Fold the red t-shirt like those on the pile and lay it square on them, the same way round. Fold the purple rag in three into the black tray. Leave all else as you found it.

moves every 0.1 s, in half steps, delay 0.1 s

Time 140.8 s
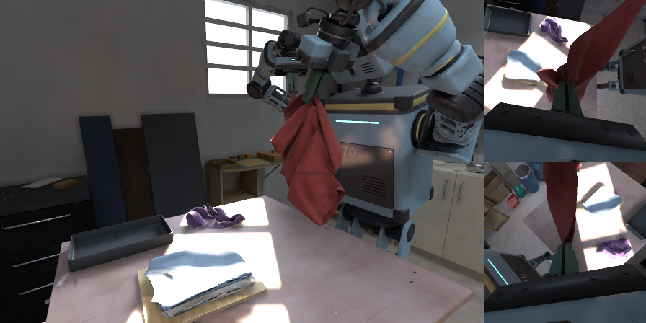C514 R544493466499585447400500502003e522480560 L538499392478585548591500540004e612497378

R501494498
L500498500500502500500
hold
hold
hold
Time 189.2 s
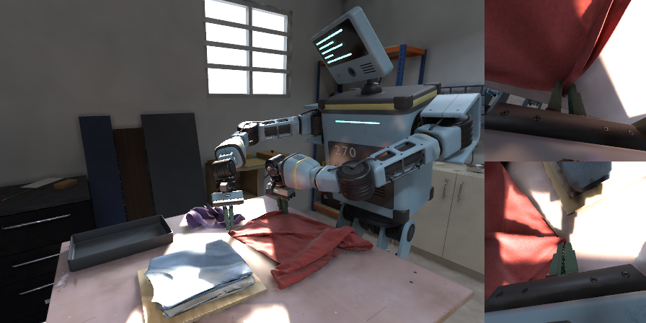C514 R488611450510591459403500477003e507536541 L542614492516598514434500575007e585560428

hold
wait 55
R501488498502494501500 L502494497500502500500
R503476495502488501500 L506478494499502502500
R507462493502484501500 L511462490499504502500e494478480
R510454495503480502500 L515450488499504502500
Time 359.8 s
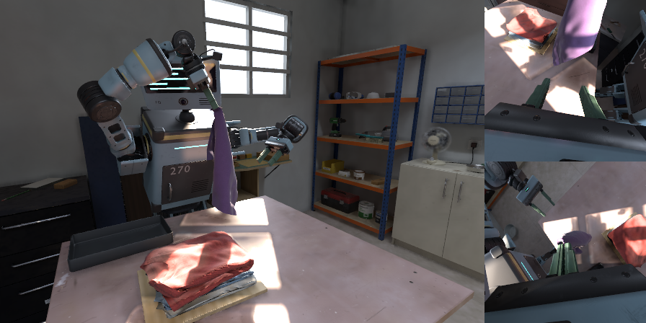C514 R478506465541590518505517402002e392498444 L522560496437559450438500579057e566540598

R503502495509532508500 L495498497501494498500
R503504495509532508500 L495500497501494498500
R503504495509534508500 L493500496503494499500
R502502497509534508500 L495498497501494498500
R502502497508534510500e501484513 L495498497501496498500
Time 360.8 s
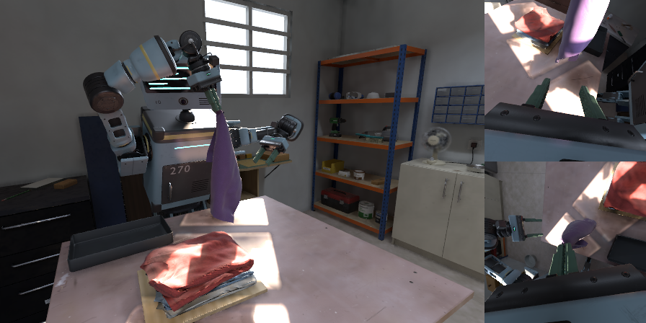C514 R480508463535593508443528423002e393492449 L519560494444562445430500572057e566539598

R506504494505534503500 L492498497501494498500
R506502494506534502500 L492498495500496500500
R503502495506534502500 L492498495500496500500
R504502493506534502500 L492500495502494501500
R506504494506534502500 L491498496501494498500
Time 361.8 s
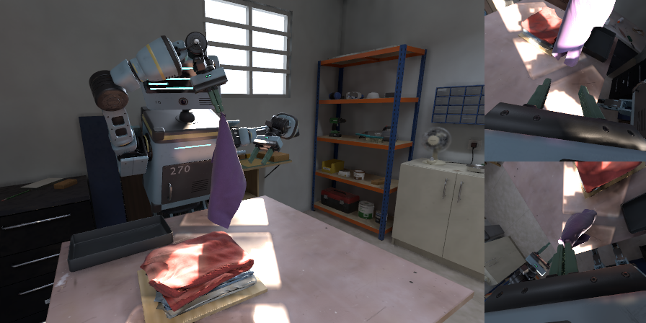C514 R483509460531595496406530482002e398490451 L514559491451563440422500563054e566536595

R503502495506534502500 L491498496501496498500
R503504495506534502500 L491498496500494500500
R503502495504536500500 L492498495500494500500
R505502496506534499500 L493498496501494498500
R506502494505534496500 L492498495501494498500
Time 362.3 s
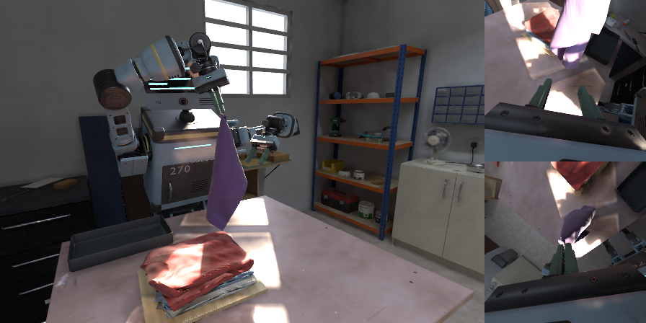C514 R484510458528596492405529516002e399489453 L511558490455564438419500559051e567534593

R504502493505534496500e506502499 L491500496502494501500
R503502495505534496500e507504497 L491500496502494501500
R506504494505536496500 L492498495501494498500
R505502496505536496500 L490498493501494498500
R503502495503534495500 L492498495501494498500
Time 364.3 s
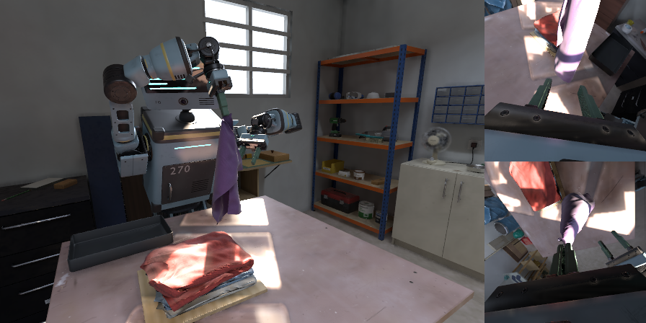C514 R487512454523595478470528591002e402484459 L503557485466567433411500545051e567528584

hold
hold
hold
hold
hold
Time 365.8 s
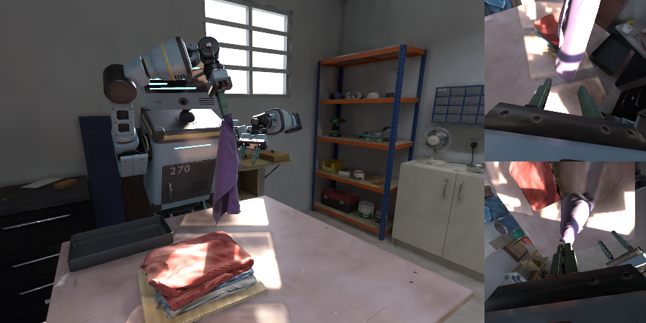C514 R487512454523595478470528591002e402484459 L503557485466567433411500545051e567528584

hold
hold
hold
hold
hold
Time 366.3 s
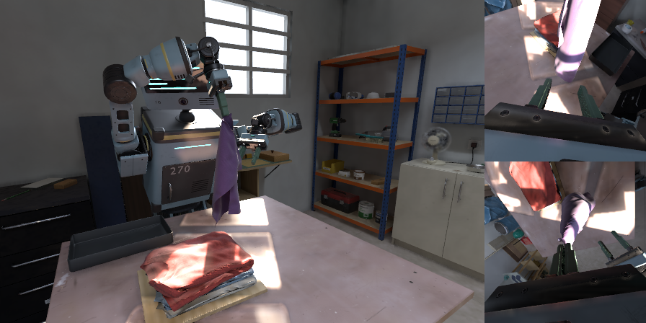C514 R487512454523595478470528591002e402484459 L503557485466567433411500545051e567528584

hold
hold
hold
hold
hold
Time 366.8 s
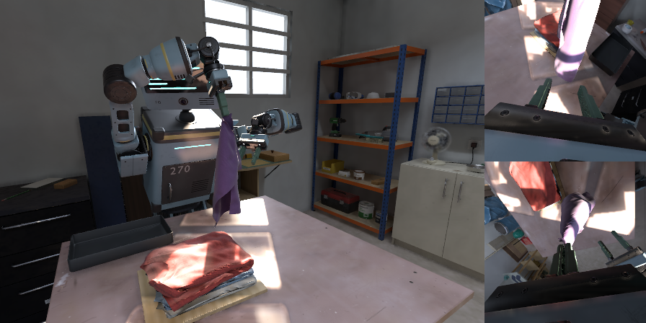C514 R487512454523595478470528591002e402484459 L503557485466567433411500545051e567528584

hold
L500500493494498501497
L497498486490498505500
L495498482483498508500
L495498478479496510493
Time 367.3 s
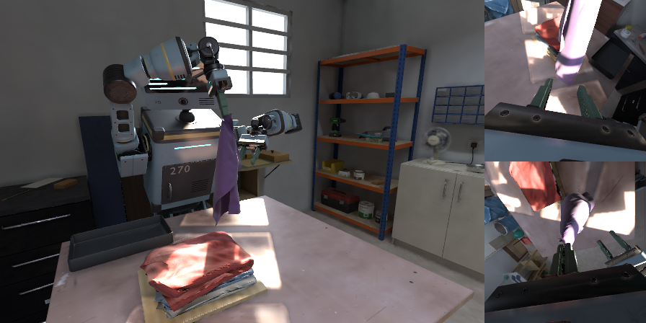C514 R487512454523595478470528591002e402484459 L503557483465560428410500544048e567529584

L496498473476496511500
L497496472472496513497
L495496471471496512500
L494496472471496512496
L494496472472496513500
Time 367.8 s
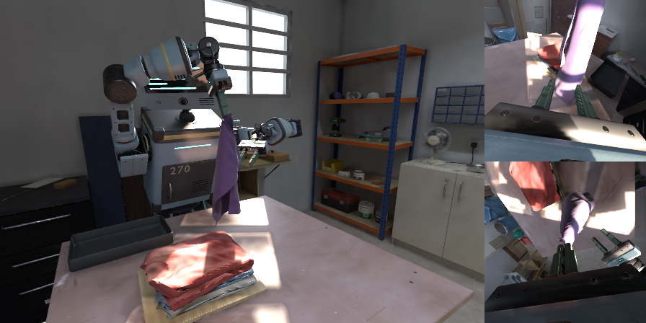C514 R487512454523595478470528591002e402484459 L502556476463539416409501540035e568535584

L494496472472496513497
L496494473474496511500
L498494477476496511500
L499496483480498509500
L499498487484498506500
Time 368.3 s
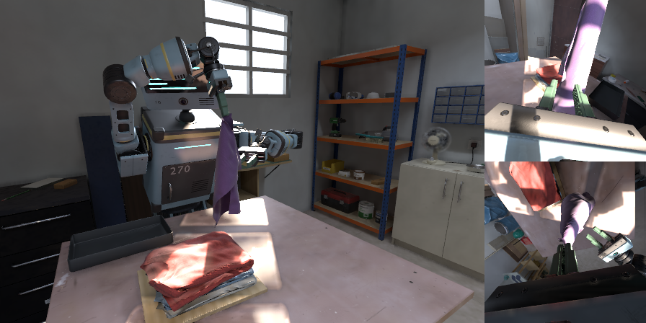C514 R487512454523595478470528591002e402484459 L501555469463515408407500537031e569549580

hold
L499498497
R500500500
L500500500
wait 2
L502502497
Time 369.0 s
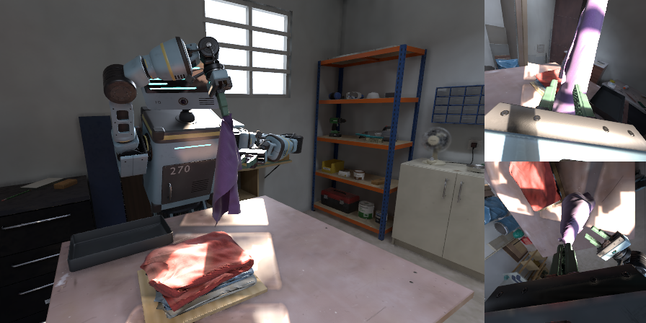C514 R487512454523595478470528591002e402484459 L501555468463509407407500537031e569555579

L503504492e500498496
L503506488e501500491
L505508484e499502487
L503510481e499506483
L500504478e499504480
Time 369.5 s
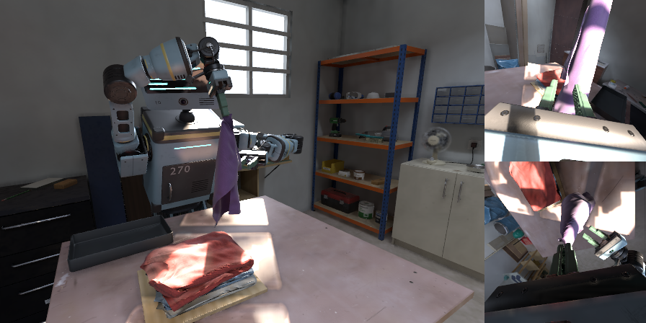C514 R487512454523595478470528591002e402485459 L502556465463509407407500537031e569555577

L495504478e497504475
L491500477e499504473
L491502480e499504476
L493498481e498502477
L494500484e497502479
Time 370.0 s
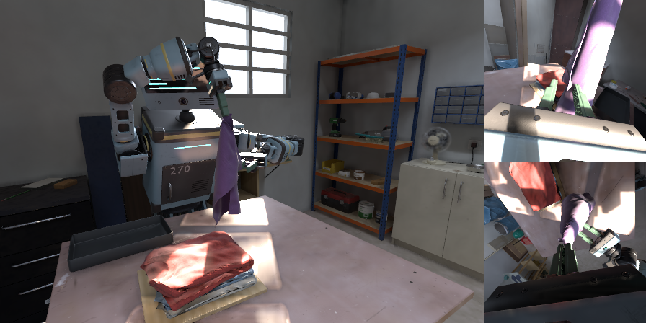C514 R487512454523595478470528591002e402484459 L500557459463509407407500537031e568556569

L495500490e499502487
Le499502494
hold
L500500500
L500500500500500500491
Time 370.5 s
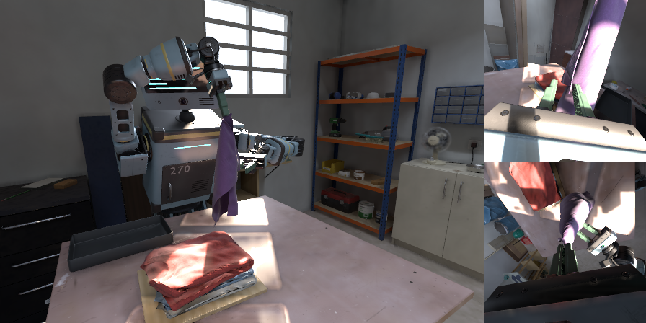C514 R487512454523595478470528591002e402484459 L499557457463509407407500537031e568556567

hold
hold
hold
L500500500500500500493
hold
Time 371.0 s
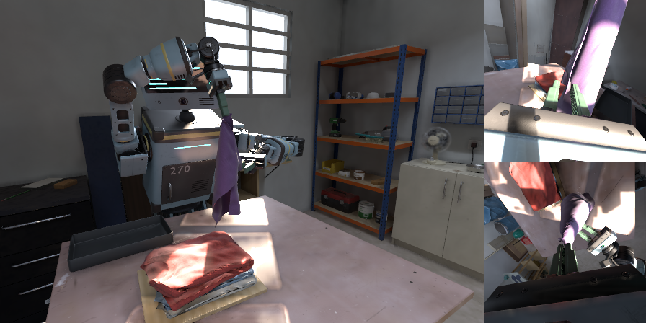C514 R487512454523595478470528591002e402484459 L499557457463509407407500537022e568556567

L497500501500500500493
hold
hold
L499500502500500500495
hold
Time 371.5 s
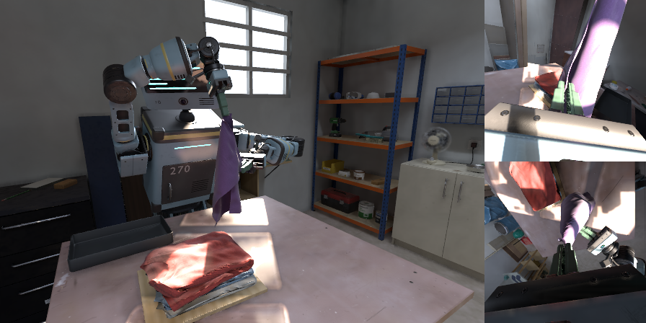C514 R487512454523595478470528591002e402484459 L499557457463509407407500537007e568556567

hold
hold
hold
hold
hold
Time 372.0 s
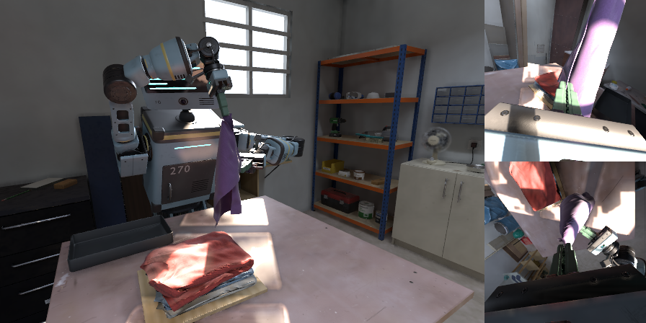C514 R487512454523595478470528591002e402484459 L499557457463509407407500537002e568556567

hold
hold
hold
hold
hold
hold
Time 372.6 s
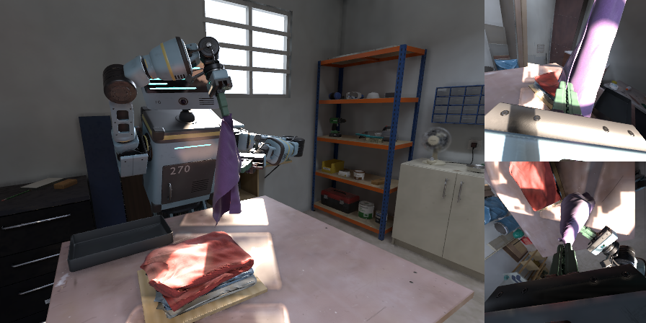C514 R487512454523595478470528591002e402484459 L499557457464509407407500537002e568556567

hold
hold
hold
R501500498498494503500 L502498501501500498500
R501500498495486504500 L506496502504502498500
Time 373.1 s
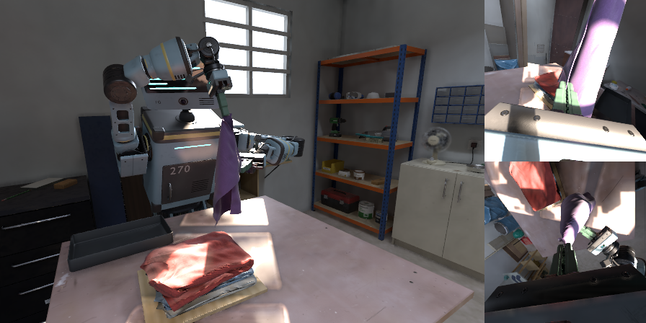C514 R487512454522595478468529590002e402484459 L499557457464510407407500537002e568556567

R503502499495480504500 L511496505508504495500
R502502497492474505500 L513496506510504492500
R502500497491470506500 L515496507513504492500
R502500497490468508500 L517496506513502492500
R502502497490466508500e503502499 L519494508513504492500
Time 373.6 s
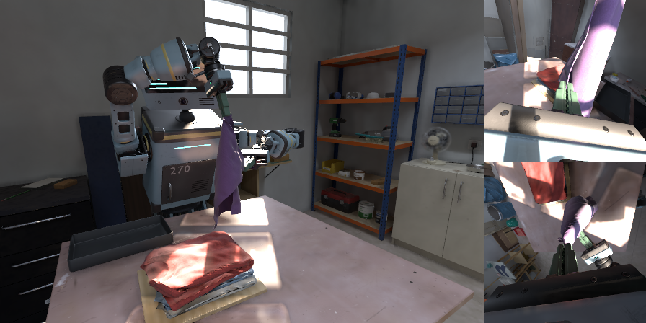C514 R488512453523595477448532579002e403486458 L502556459462519410408502540002e569546570

R502502497490466508500 L518494509514504490500
R500500496490466508500 L516494508514504490500
R502500497490466508500 L516494508513504492500
R503502495490466508500 L518494509513504492500
R503502495490466508500 L520494510514504490500
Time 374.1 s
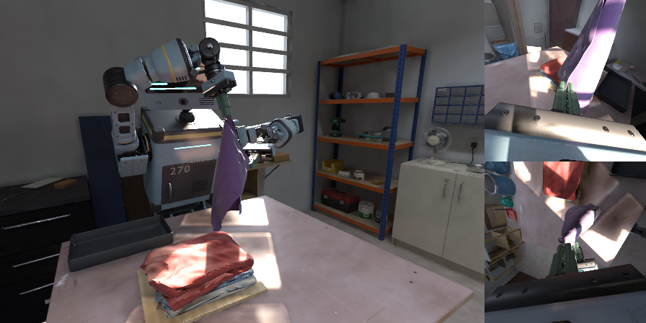C514 R488513452524594475421533552002e404487457 L507554461460534415410505544002e566525575

R502502497490466508500 L519492508514502490500e475422510
R502502497490468508500 L517490506513502492500e478444508
R503502495489468510500 L518490505511502490500e490474508
R506504494489468510500 L518488505509502489500
R506504494487468508500 L518488505509504487500
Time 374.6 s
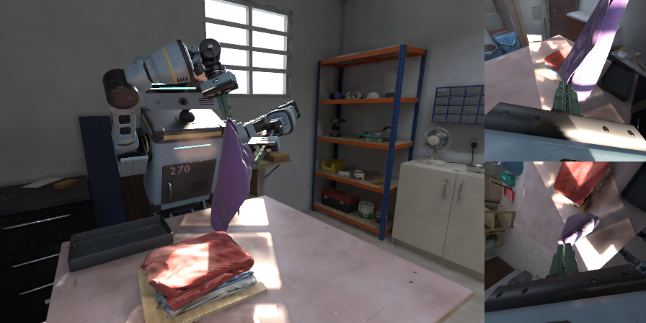C514 R489513451524594474407530521002e405489455 L512551463462546420412508546002e562513577

R504504493487468508500 L518488505509504487500
R503502492487466508500e500500500 L517488504510502488500e503506499
R503502492489466510500 L517486504510502488500e502506497
R504502493489468510500 L517488504508502488500e501504498
R506502494487468508500 L518488505508502488500e499500497
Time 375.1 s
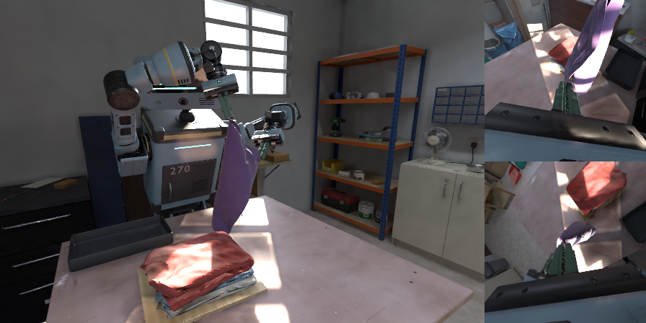C514 R490514449525593471403522488002e405490455 L517548464467557425414515549002e563514577

R506504494487468508500 L518486505509502487500e500500496
R504502493487468508500 L519486503509502487500e499496494
R503504492488468511500 L518488502509502487500e498496492
R504504491488466511500 L517486504509502487500e498496492
R505504492487468508500 L517486504509502487500e497494491
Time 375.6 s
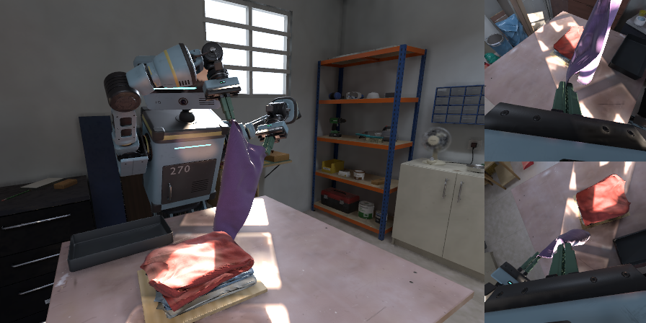C514 R492515447526591469411510456002e406491454 L522544466473567431417521552002e562514576

R505504492486468510500 L516486501508502484500e496492488
R505504492485468512500 L516486498506500483500e495490485
R507504493485468512500 L514486500506500483500e494488484
R507506493488468511500 L514486500508502484500e495492485
R505504492488470511500 L516484498508502484500e495492485
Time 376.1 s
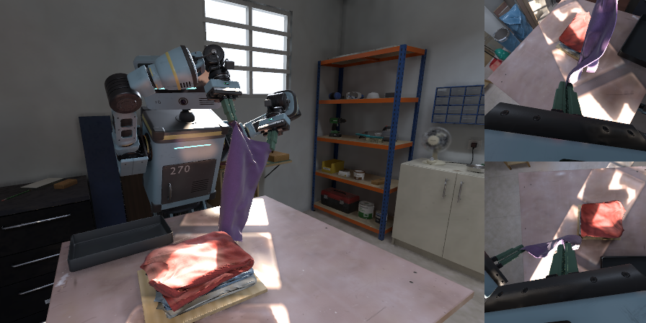C514 R494517445527590465428495430002e407493453 L526540466483575437422529555002e561511572

R505502492486468510500 L516484498506502483500e494490484
R505504492485468512500 L514484500505502484500e493488486
R505504492487470513500 L514484500505500484500e494490484
R507504493488468511500 L514484500506500483500e493492481
R507506493486468510500 L514486500508502484500e493492481
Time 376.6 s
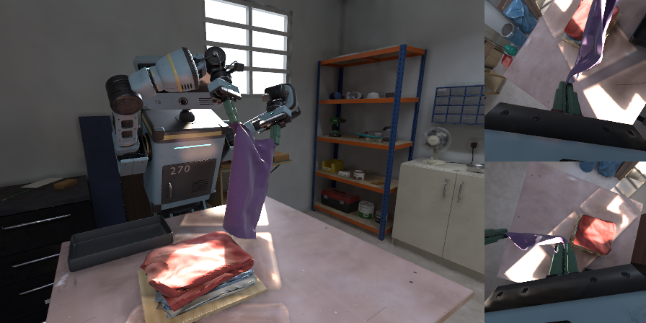C514 R495518443528588463454478414002e408494452 L530536466495581442427537558002e560509568

R505504492486468510500 L513484499508502484500e493492481
R505502492487470513500 L514480497506502483500e492490483
R505506492486470515500 L512484496505502484500e491492480
R505506492486470515500 L510484495504502483500e491492480
R505504492487470513500 L509484494504502483500e491492480
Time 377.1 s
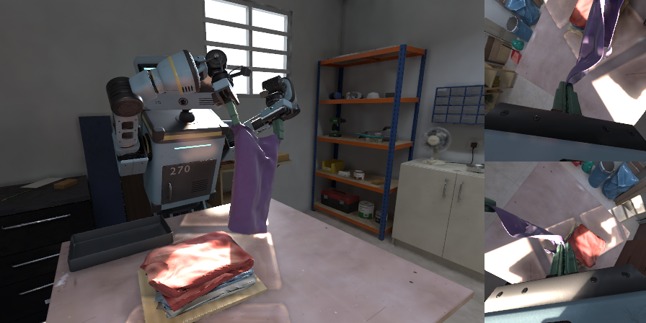C514 R497519440529587460484463409002e409495451 L534531465506584447435544562002e557507563

R505504492487470513500 L509484494505502484500e491492480
R505504492486470515500 L509484494505504484500e491494477
R507504493486470515500 L512482493506504483500e490492479
R507506493486470515500 L512482493506502483500e490494479
R505504492486470515500 L509482494504502483500
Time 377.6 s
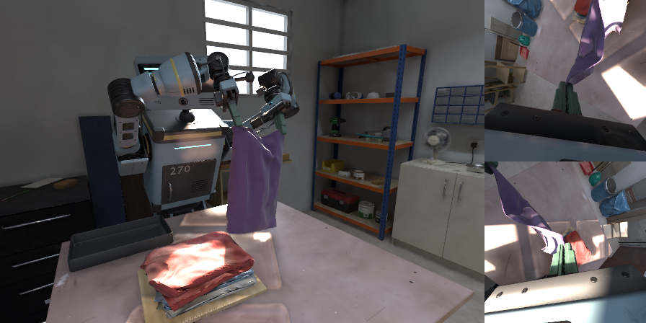C514 R498520438529586457513452413002e410496451 L536527463517585451443549566002e555505558

R505506492486470515500 L509484494504504483500
R505504492487472513500 L509482494505502484500
R506504494490476512500 L508486495504502486500e491494485
R503502495491480511500 L508488495502502489500e497502486
R503502495493486507500 L507492497503502492500e499504487
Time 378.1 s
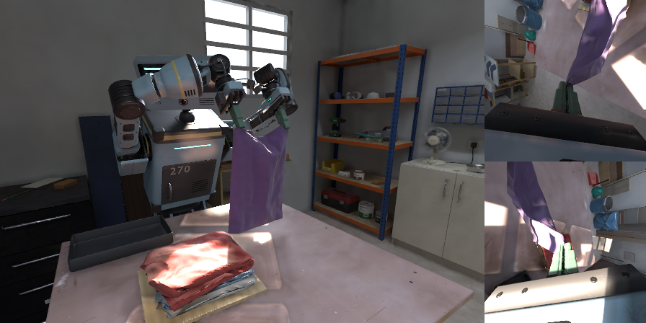C514 R500521436530584455543446427002e411497451 L539522462528584454452554569002e552503553

R502502497495492504500 Le498502492
hold
hold
L500498500
hold
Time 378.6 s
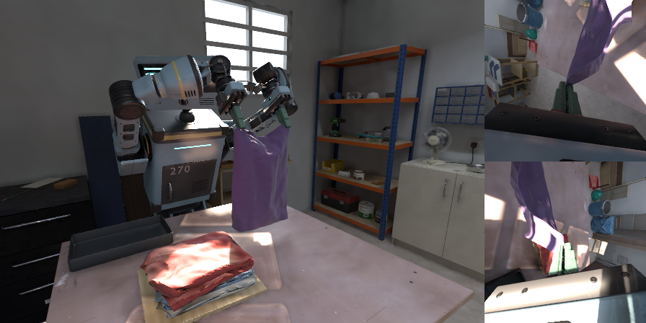C514 R500522436530584454546445430002e411498450 L539522462530584455454554570002e552503552

hold
hold
hold
hold
hold
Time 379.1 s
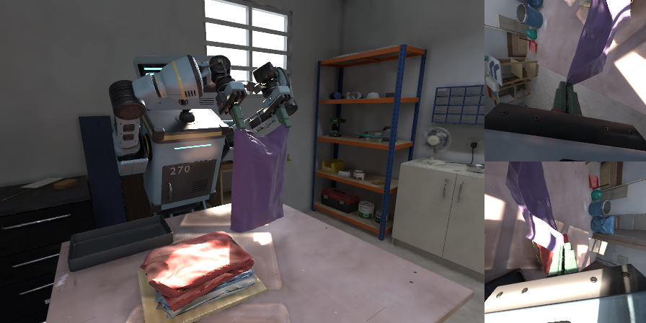C514 R500522436530584454546445430002e411498450 L539522462530584455454554570002e552503552

hold
hold
hold
hold
hold
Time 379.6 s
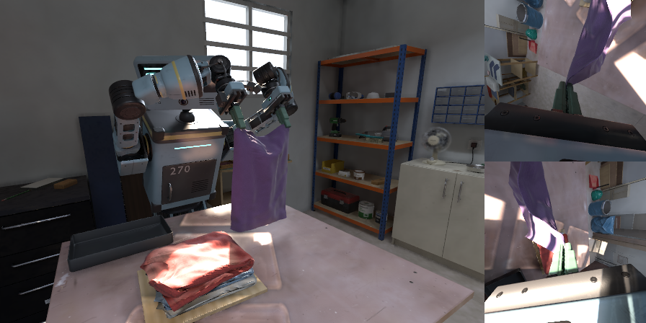C514 R500522436530584454546445430002e411498450 L539522462530584455454554570002e552503552

hold
hold
hold
hold
hold
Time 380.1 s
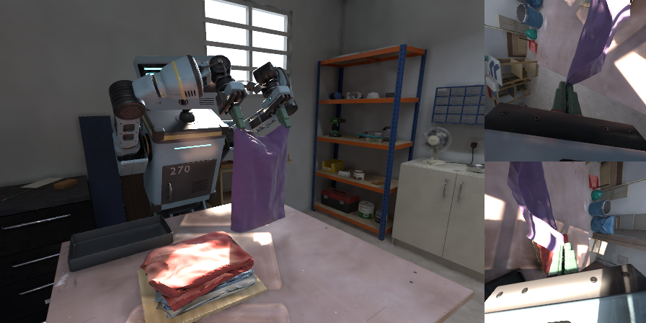C514 R500522436530584454546445430002e411498450 L539522462530584455454554570002e552503552

hold
hold
hold
R491500511503500502500 L493500510503500502500
R481500521508500505500 L486500522507500504500
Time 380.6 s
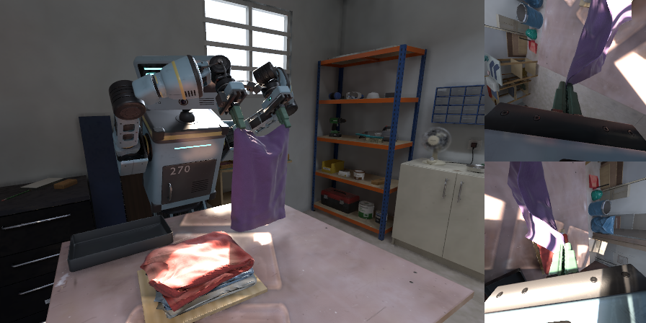C514 R499522436529584455546447429002e410497450 L539522462529585455453553570002e552503552

R472498529510500507500 L477500533510500507500
R467500536513500509500 L471502541515500507500
R460500543517500511500e483490501 L467502548515500510500
R456500546518500512500e481490500 L465502551517500511500
R454500549518500512500e482492498 L464502555518500512500
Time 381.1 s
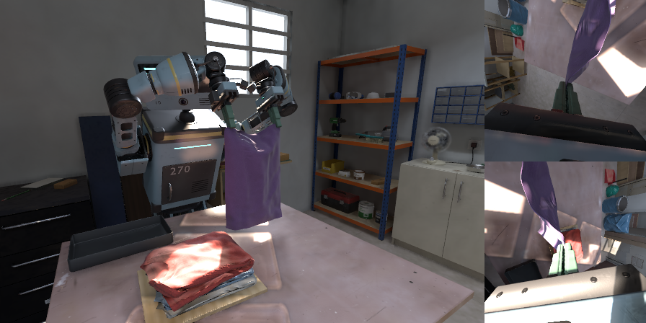C514 R491522445523591466550459424002e407496450 L532522472523591465450542576002e552502554

R456500550517500511500 L462500554518500512500
R454500549517500514500 L462500554520500513500
R454500549517500514500 L461502553520500513500e497492508
R457504548518500512500 L461504553518500512500e496490509
R456504550520500513500 L459504552518500512500
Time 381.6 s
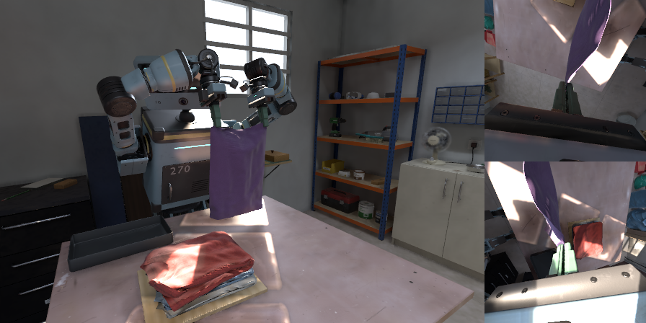C514 R477522460512598483554479418002e402495449 L520523489511598483446521582002e552500557

R456506550520500513500 L457504551520500513500
R457506551520500513500e488500497 L457504551520500513500
R457504551520500513500 L457504551520500513500
R456504550519500515500 L459502552520500513500e498494506
R456504550519500515500 L459502552520500513500e497492508
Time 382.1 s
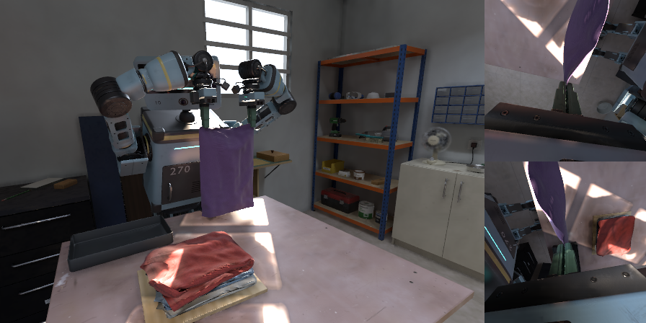C514 R465523474499600501555501416002e399495447 L508524503500600501445499584002e552499558

R457506551520500513500 L460506550520498513500
R459512552520500513500 L460512550520500513500
R465518547522500514500 L465516547522500514500
R477526533522500514500 L477526533522500514500
R492534512518500512500e503522485 L491534513518500512500
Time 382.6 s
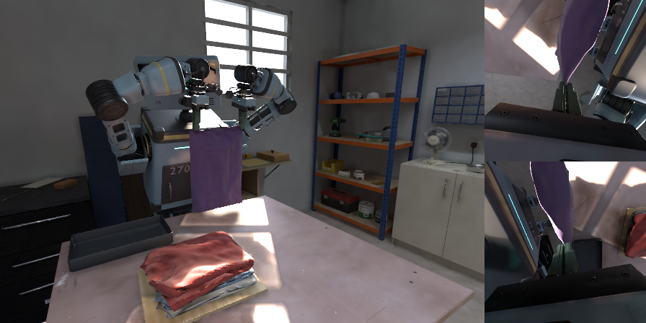C514 R456526486488598518554522418002e398498445 L499527515489598518446479582002e552500559

R508540491515500510500 L507540493515500510500
R516542475513500509500 L516544475513500509500e509524482
R523542465510500507500 L523544465508500505500
R525538461 L525540461503500502500
R527538462502500501500 L525538461502500501500
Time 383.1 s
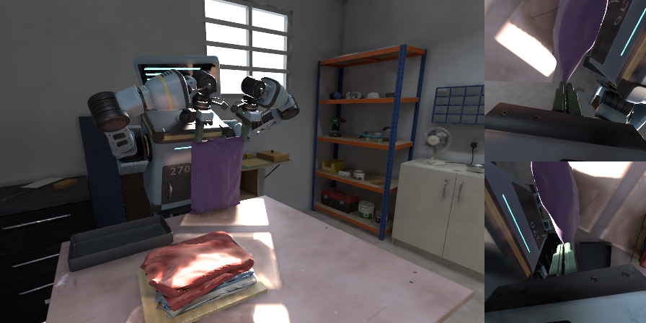C514 R460538480480593530551536422002e401508440 L503539509481594530448465578002e556508554

R527538462502500501500 L525538461502500501500
R526538460502500501500 L525540461502500501500
R526540460e512522493 L525540461
R525542461498500499500e510518495 L524540463
R525542461497500498500e512518496 L524542463497500498500
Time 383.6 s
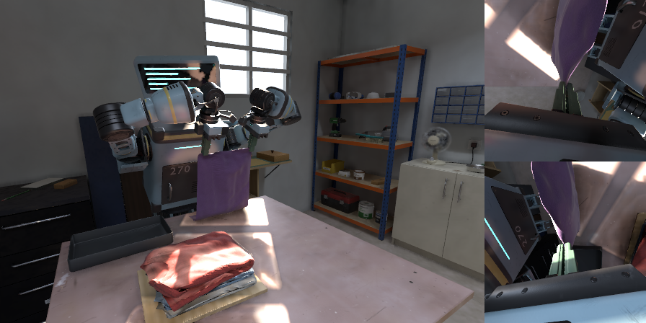C514 R467549470480593531551537422002e405515437 L510550498480593531449463578002e557514548

R525542461497500498500 L524544463495500497500
R526542464495500497500 L524544463
R526542464495500497500 L525544461497500498500e500516486
R525542461497500498500 L524544463495500497500e498514484
R525542461495500497500 L524542463495500497500e498516484
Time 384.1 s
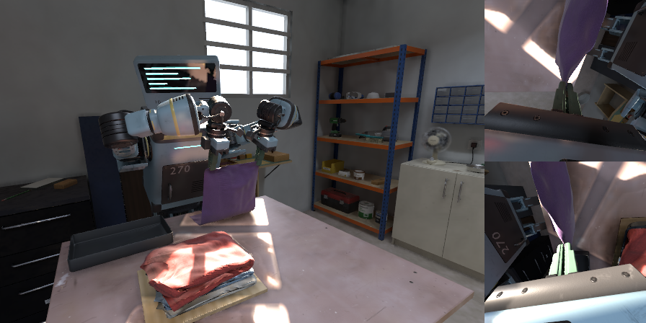C514 R473560461481594528552533421002e408520436 L516561489482594528448467579002e557518544

R525544461495500497500 L524544463495500497500
R525544461493500496500 L524544463493500496500
R527544462492500495500 L525544461492500495500
R526542464493500493500 L527544462492500495500
R524542463492500495500e509514501 L524542463492500495500
